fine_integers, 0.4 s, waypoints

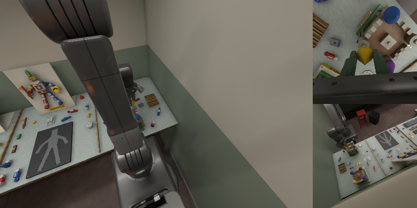R 385 -70 200, 0 0 -100, -70 71 1, 32. Base. Camera -99 -31 743, 58 -25 -77, -39 -92 0
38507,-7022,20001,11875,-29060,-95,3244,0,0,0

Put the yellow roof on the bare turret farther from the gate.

38590,-7294,18232,11879,-29059,1,2157,4,-26,-1
